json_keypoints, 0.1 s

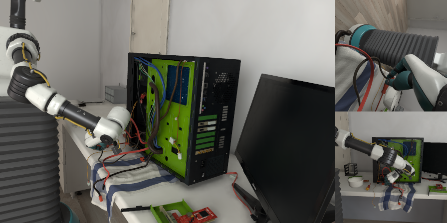R 269 -463 810, 42 64 -65, -90 39 -20, 0, tips 15 37 126, 17 51 125, 6 45 63, -10 43 56, -22 42 51. Camera -17 -1414 1188, 52 83 -21, 85 -52 6
{"arm": {"points": [218.8, -539.8, 887.6, 277.9, -467.4, 811.6, 259.9, -459.6, 807.7], "thumb": [14.9, 36.8, 125.7], "index": [17.1, 50.8, 125.4], "middle": [6.4, 45.0, 62.9], "ring": [-10.0, 43.1, 56.0], "little": [-21.9, 42.0, 50.8]}}

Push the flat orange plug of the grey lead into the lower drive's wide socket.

{"arm": {"points": [218.8, -527.5, 885.1, 287.2, -459.8, 812.7, 270.5, -449.3, 809.5], "thumb": [16.3, 52.5, 120.8], "index": [18.7, 39.9, 121.3], "middle": [6.4, 45.0, 62.8], "ring": [-10.1, 43.0, 55.8], "little": [-21.5, 42.0, 50.8]}}
